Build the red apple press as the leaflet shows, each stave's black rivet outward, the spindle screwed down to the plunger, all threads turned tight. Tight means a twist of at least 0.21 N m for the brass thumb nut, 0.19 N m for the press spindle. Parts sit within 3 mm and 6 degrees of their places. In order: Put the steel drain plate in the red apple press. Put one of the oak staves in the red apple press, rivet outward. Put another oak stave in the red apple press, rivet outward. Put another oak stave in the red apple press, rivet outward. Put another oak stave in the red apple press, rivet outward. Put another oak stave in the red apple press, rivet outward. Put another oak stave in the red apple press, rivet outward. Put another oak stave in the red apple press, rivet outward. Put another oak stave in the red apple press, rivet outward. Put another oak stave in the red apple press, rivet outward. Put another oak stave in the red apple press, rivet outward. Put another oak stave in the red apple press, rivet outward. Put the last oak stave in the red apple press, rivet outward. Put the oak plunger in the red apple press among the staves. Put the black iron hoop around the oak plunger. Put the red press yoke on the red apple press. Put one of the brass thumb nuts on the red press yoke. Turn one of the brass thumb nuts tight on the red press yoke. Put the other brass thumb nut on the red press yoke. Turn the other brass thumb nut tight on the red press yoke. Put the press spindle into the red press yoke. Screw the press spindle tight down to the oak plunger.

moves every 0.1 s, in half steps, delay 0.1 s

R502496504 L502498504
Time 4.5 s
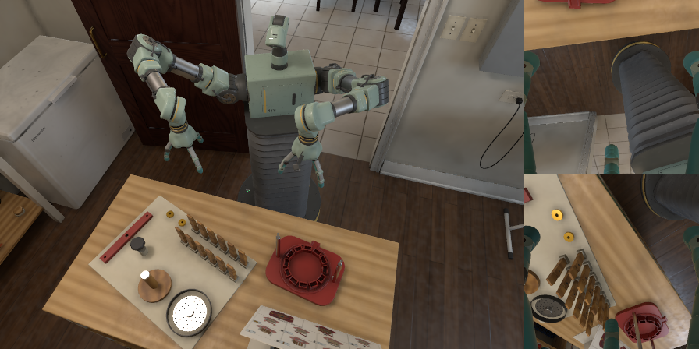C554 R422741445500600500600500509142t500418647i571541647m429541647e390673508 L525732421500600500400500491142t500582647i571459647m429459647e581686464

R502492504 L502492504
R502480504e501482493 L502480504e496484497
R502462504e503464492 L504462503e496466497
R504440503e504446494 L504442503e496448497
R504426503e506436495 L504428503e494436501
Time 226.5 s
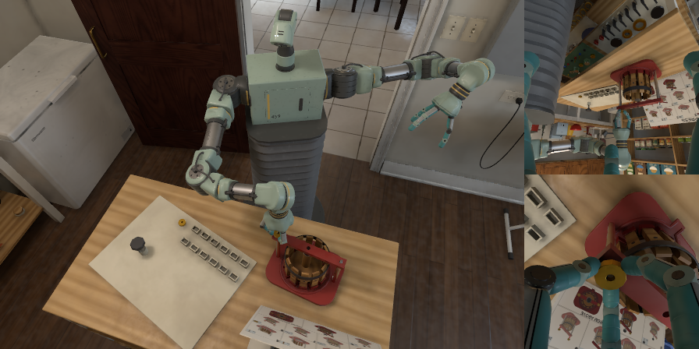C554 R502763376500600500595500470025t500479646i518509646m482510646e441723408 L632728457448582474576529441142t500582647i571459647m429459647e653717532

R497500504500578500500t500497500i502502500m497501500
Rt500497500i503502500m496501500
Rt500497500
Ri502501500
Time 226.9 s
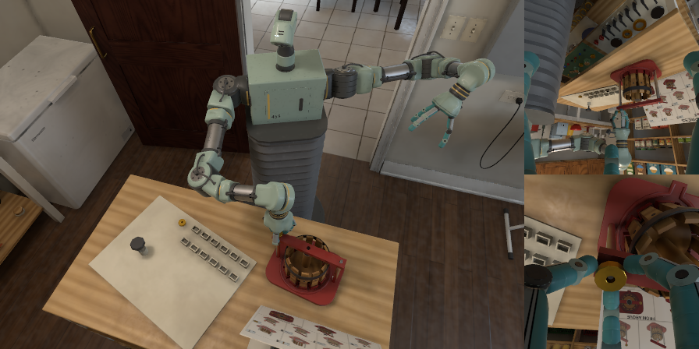C554 R502763376500600500574500432032t500475646i521511646m479512646e442726408 L632728457448582474576529441142t500582647i571459647m429459647e653717532

Ri502502500m498501500
R498496501500496500500t500499500
R498496501500460500500m499501500e492468497
R496496502500414500500e482436496
R496496502500374500500 Le502496495
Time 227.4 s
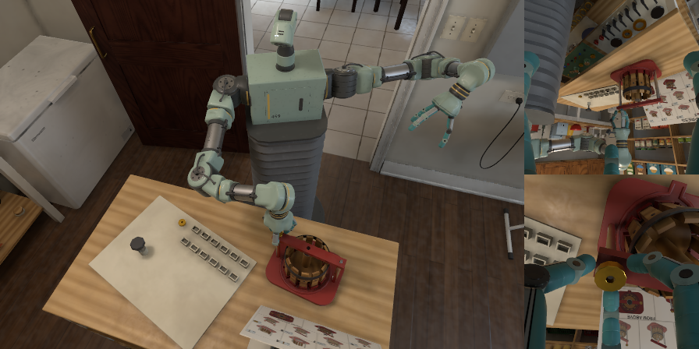C554 R502763376500600500576500435037t500473646i523513646m477513646e442725408 L632728457448582474576529441142t500582647i571459647m429459647e653717532

R496496504500354500500
R497494504501346497500
R497496504501342497500
R496498502502342499500
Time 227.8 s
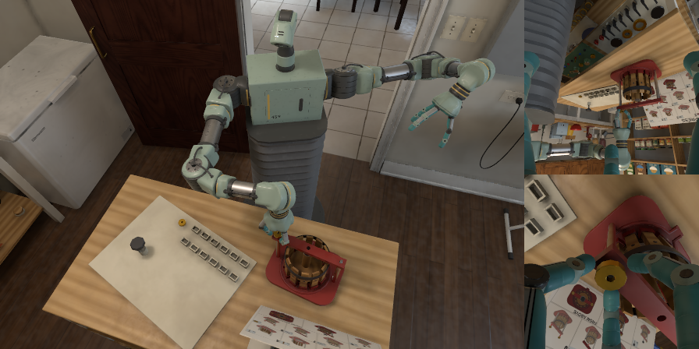C554 R502763376499600500600501500038t500473646i524513646m477513646e439715407 L632728457448582474576529441142t500582647i571459647m429459647e653717532

R496496502500340500500
R496496502500340500500
R497496504500340500500
R497496504500340500500
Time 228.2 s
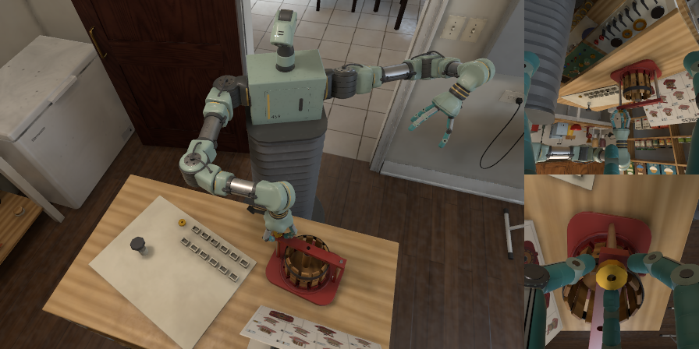C554 R502763376500600500566500575038t500473646i524513646m477513646e438709407 L632728457448582474576529441142t500582647i571459647m429459647e653717532

R497496504500340500500
R497496504499340498500
R496496502499340498500
R496498502502340499500e507478501
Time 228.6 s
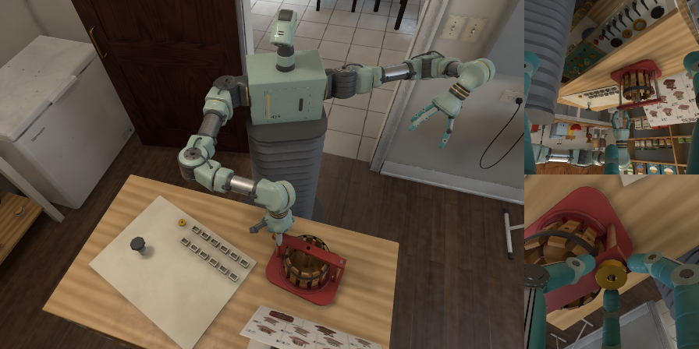C554 R502762376500600500487500599038t500473646i524513646m477513646e438703408 L632728457448582474576529441142t500582647i571459647m429459647e653717532

R496498502500340500500
R499498503500340500500
R499496503500340500500
R497496504500340500500
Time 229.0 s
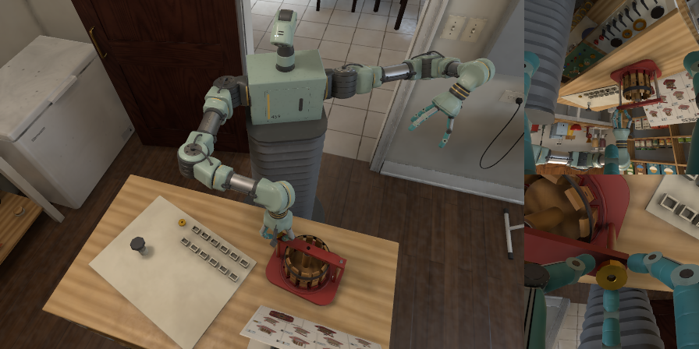C554 R502763376500600500417500556038t500473646i524513646m477513646e438699408 L632728457448582474576529441142t500582647i571459647m429459647e653717532

R497496504500340500500
R496498502502340499500
R496498502502340499500
R496498502502340499500
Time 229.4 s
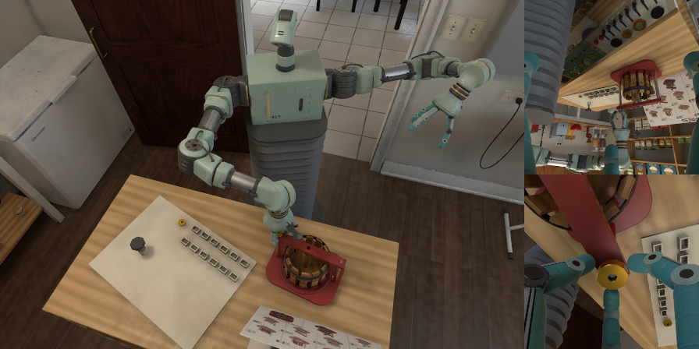C554 R502762376500600500403500474038t500473646i524513646m477513646e439695409 L632728457448582474576529441142t500582647i571459647m429459647e653717532

R496496502499340498500t500502500i499500500m502499500
R497498504499340498500t500504500i492496500m504498500
R499496503499342498500t500504500
R497498504500378500500t500504500i496498500m504498500
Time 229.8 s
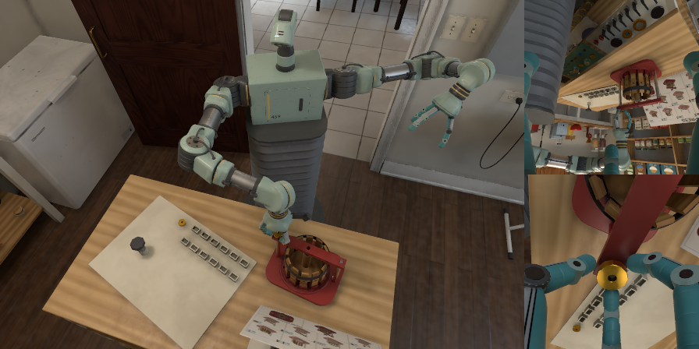C554 R502762376500600500456500410035t500474646i522512646m478512646e440692409 L632728457448582474576529441142t500582647i571459647m429459647e653717532

R499498503500424500500t500504500i501501500m504498500
Rt500504500m500501500
Rt500502499i496497498m504499498
Rt500507496i487492494m512494494
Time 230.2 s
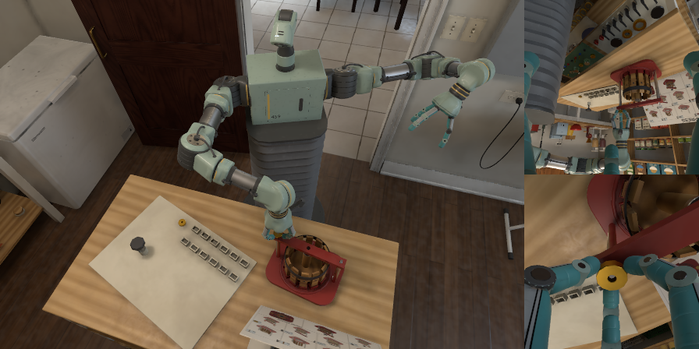C554 R502762376500600500507500400029t500478647i520512647m480511647e440691410 L632728457448582474576529441142t500582647i571459647m429459647e653717532

R498498501t500510495i484490492m517492492
R496498502500502500500t500511495i484491492m518491491
R496496502500538500500m517493492e501510497
R497496504500584500500
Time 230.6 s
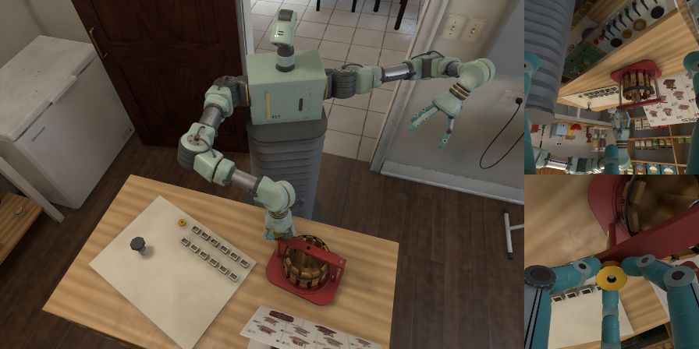C554 R502763376500600500509500400025t500479646i517510646m481509646e440691410 L632728457448582474576529441142t500582647i571459647m429459647e653717532

R497496504500626500500
R499496503500648500500
R499496503500656500500i484493492
R499496503500658500500t500512495i481492491m518491491
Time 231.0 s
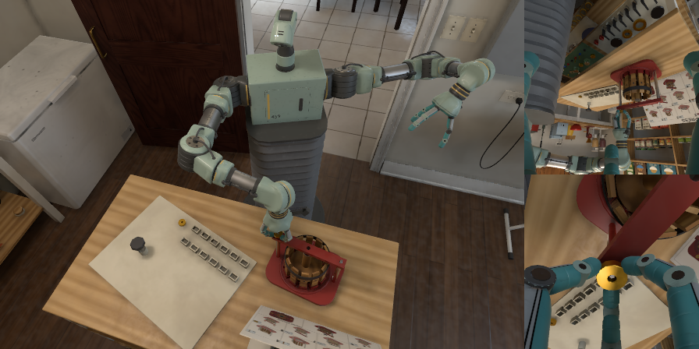C554 R502763376500600500458500409025t500480646i518509646m482510646e440693409 L632728457448582474576529441142t500582647i571459647m429459647e653716532

R497496504500658500500t500514493i479491489m520489489
R497496504500660500500t500516492i477489487m522488487e500524496
R496496502500660500500
R497496504500660500500t500515493
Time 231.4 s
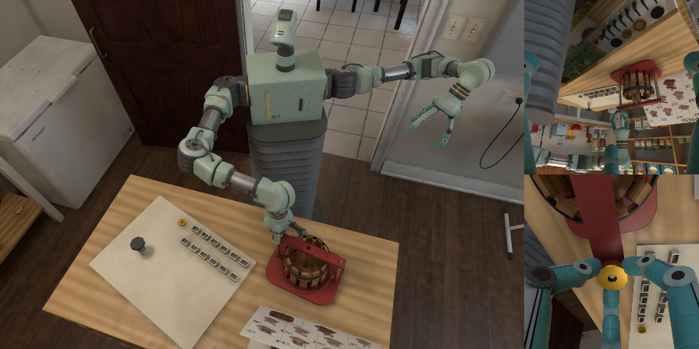C554 R502763376500600500404500471024t500480645i518510646m482510646e439695409 L632728457448582474576529441142t500582647i571459647m429459647e653716532

R497496504500660500500
R497496504498660501500
R497496504500660500500e502532495
R497496504500660500500
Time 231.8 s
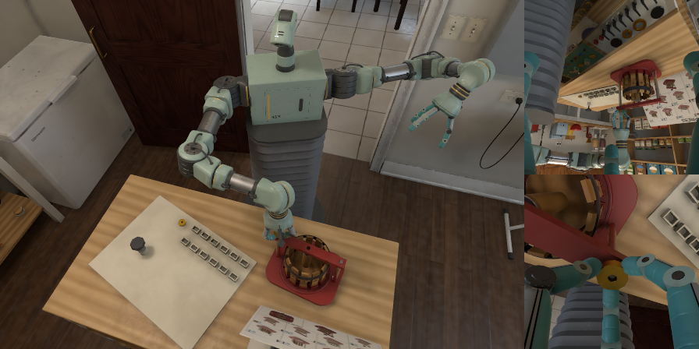C554 R502763376500600500415500553024t500480645i518510646m482510646e438699408 L632728457448582474576529441142t500582647i571459647m429459647e653717532

R497496504500660500500
R497498504500660500500i476490487m521489488
R497496504500660500500
R497496504500660500500
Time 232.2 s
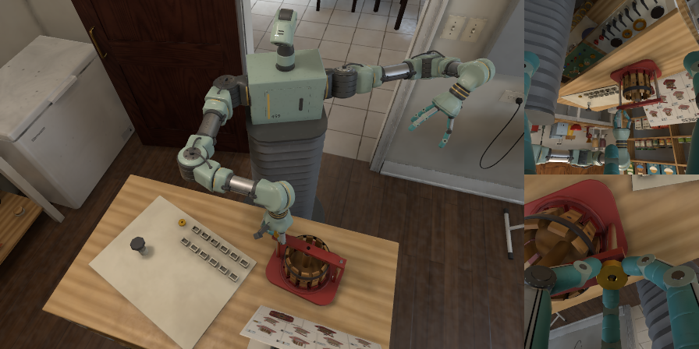C554 R502763376500600500484500599024t500480646i518509646m482509646e438704408 L632728457448582474576529441142t500582647i571459647m429459647e653716532

R497496504500660500500
R497496504500660500500
R500496504500660500500
R500496504500660500500
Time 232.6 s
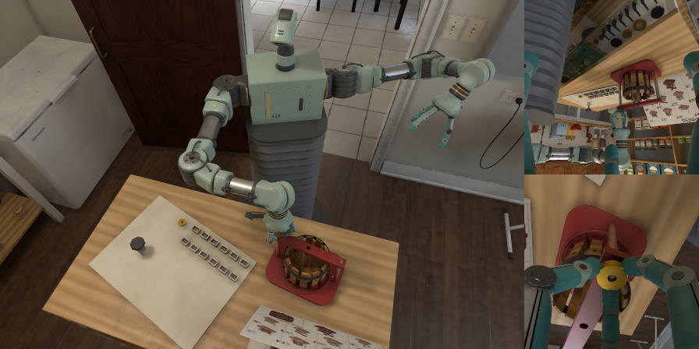C554 R501763376500600500564500577024t500480646i518510646m482509646e438708408 L632728457448582474576529441142t500582647i571459647m429459647e653716532

R499496503500660500500
R499496503500660500500t500513494i480492489m519491490e511540499
R499496503500660500500t500506498i491496497m508496497
R499496503500656500500t500499500i501500500m499500500
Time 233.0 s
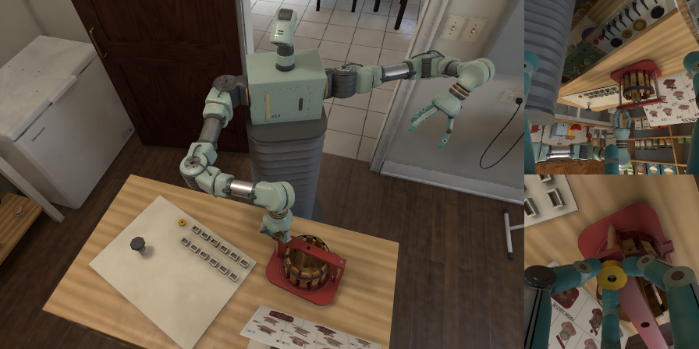C554 R501763376500600500600500503024t500480646i517510646m482509646e439713407 L632728457448582474576529441142t500582647i571459647m429459647e653716532

R499498503500622500500t500498500i502501500m499501500
Rt500497500i502502500m498501500
R497498504500534500500t500497500i503502500m497502500
hold
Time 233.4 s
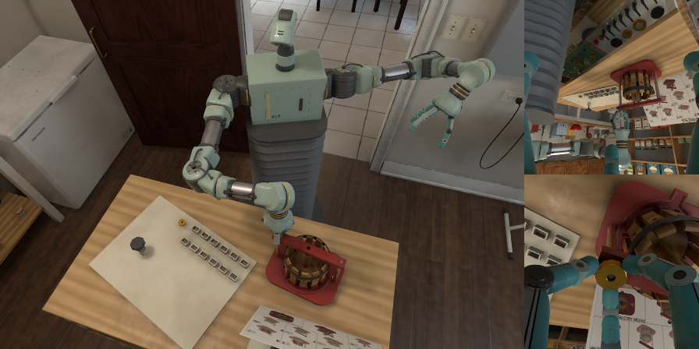C554 R502763376500600500578500438029t500476646i519510646m480510646e440718407 L632728457448582474576529441142t500582647i571459647m429459647e653716532

Ri503502500
R496498502t500499500m499502500
R496498502500498500500t500499500
R496498502500460500500t500498500i501501500m499502500
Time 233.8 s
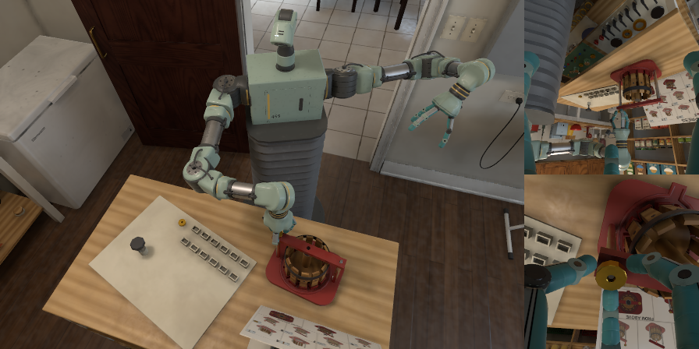C554 R502763376500600500575500434036t500474646i523513646m477512646e440719407 L632728457448582474576529441142t500582647i571459647m429459647e653716532

R499498503500414500500
R498498501500370500500
R497498504500348500500
R496496502499340498500e497468499
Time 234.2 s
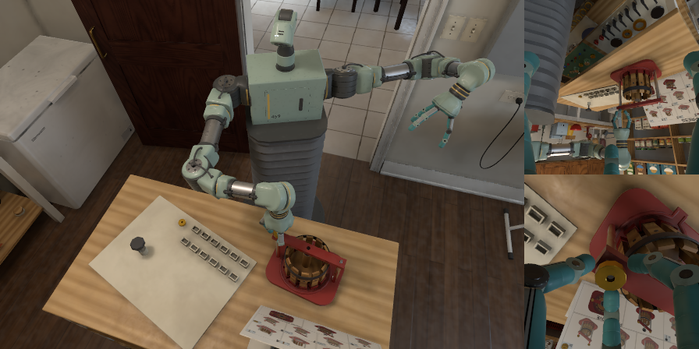C554 R502763376499600500596501472038t500473646i523513646m476514646e440716407 L632728457448582474576529441142t500582647i571459647m429459647e653716532

R497496504499338498500
R496496502499338498500
R497498504500336500500
R496498502500336500500
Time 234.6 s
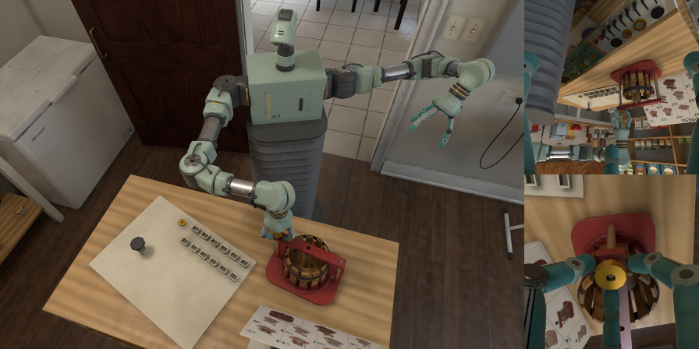C554 R502763376500600500584500555039t500473646i523513646m476514646e438711407 L632728457448582474576529441142t500582647i571459647m429459647e653716532

R497498504500336500500
R496498502500336500500
R496496502500336500500
R497498504500336500500
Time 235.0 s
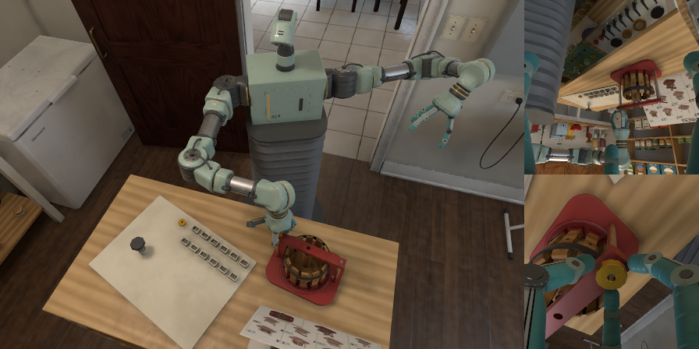C554 R502763376500600500512500599039t500473646i523513646m476514646e438705408 L632728457448582474576529441142t500582647i571459647m429459647e653716532

R499496503500336500500
R499498503502336499500e505482502
R498496501502336499500
R496498502502336499500
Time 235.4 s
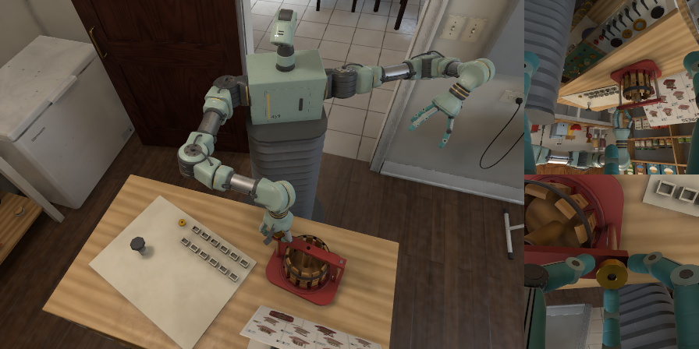C554 R502763376500600500431500573039t500473646i523513646m476514646e438700408 L632728457448582474576529441142t500582647i571459647m429459647e653716532

R496496502499336498500
R497498504499336498500
R497498504499336498500
R497496504500336500500
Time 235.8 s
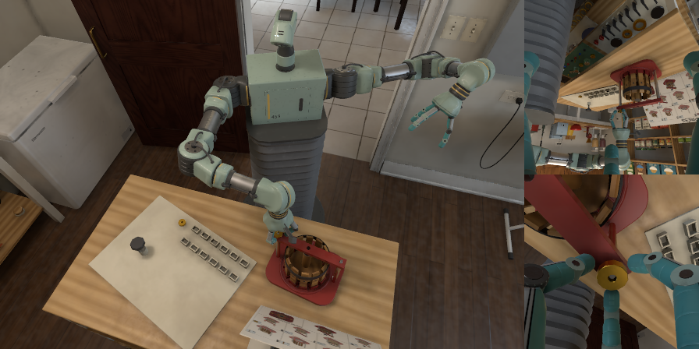C554 R502763376500600500400500494039t500473646i523513646m476514646e439697409 L632728457448582474576529441142t500582647i571459647m429459647e653716532

R496498502500336500500
R496496502500336500500
R498498501500336500500t500502500i498499500m502499500
R497498504500334500500t500509500i496498500m504498500
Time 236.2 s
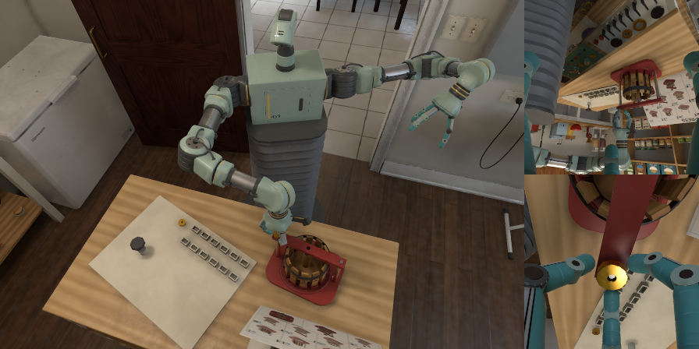C554 R502763376500600500441500420039t500473646i523513646m476514646e440693409 L632728457448582474576529441142t500582647i571459647m429459647e653716532

R499498503500338500500t500504500
R497498504502374499500t500504500i496498500m504498500
R496498502500422500500t500500501i496498500m504498500
R496496502i496498500m504497500
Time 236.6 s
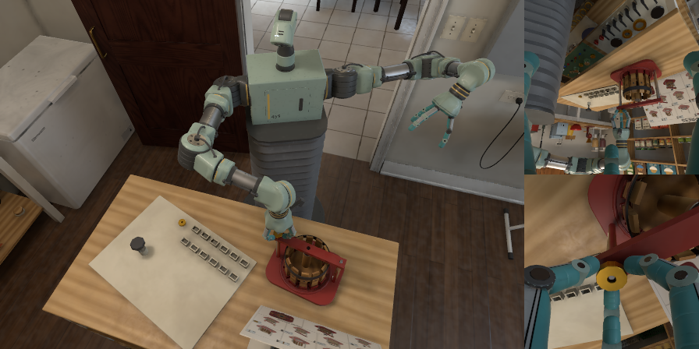C554 R502763376500600500516500401029t500478647i519511646m480512647e441691409 L632728457448582474576529441142t500582647i571459647m429459647e653716532

Rt500502499i498499499m503499499
Rt500509496i491494495m510495495
Rt500515493i484490491m517492491
R499498503500504500500t500517492i480488488m521490488
R499496503500540500500
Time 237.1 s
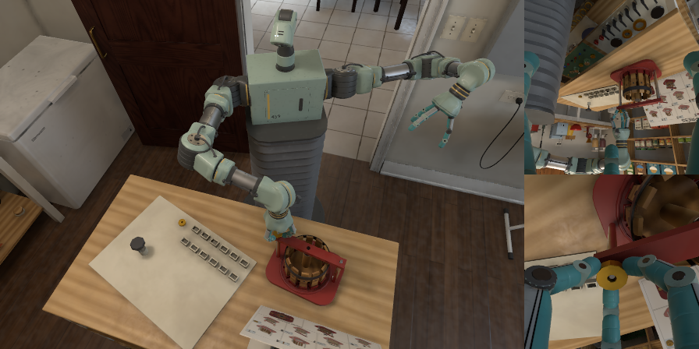C554 R501763376499600500525500403025t500479646i518511646m481510646e441690410 L632728457448582474576529441142t500582647i571459647m429459647e653716532

R499496503500586500500i480488488
R499496503499628498500t500516492i479487487m521490488e500518496
R499496503499652498500
R499496503499660498500
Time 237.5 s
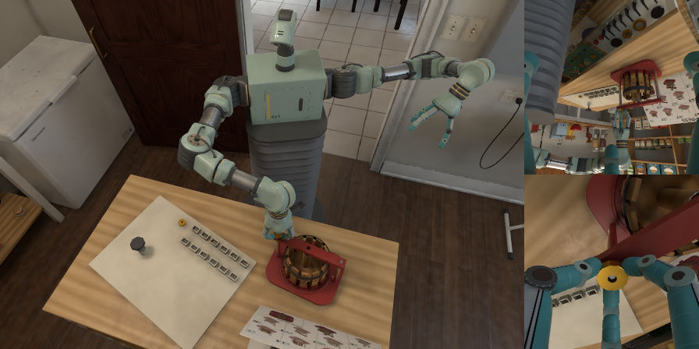C554 R502763376499600500492500400024t500480646i518510646m482510646e441691409 L632728457448582474576529441142t500582647i571459647m429459647e653716532

R498496501500664500500
R498496501500664500500
R498496501500664500500e502524495
R496496502500664500500
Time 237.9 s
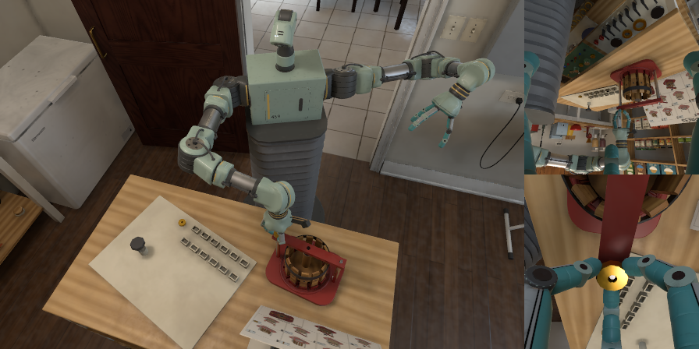C554 R502763376500600500419500441024t500480646i518510646m482510646e440694409 L632728457448582474576529441142t500582647i571459647m429459647e653717532

R496496502500664500500
R496496502500666500500
R497496504500666500500
R497496504498666501500
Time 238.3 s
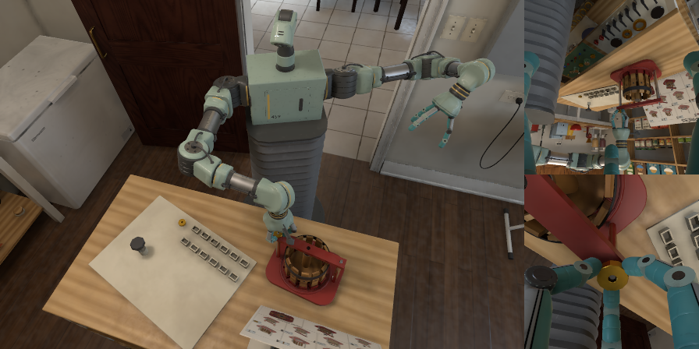C554 R502763376500600500403500524024t500480646i518510646m482510646e439698409 L632728457448582474576529441142t500582647i571459647m429459647e653717532

R497496504501664502500e506528495
R497496504500664500500
R497496504500664500500
R497496504500664500500
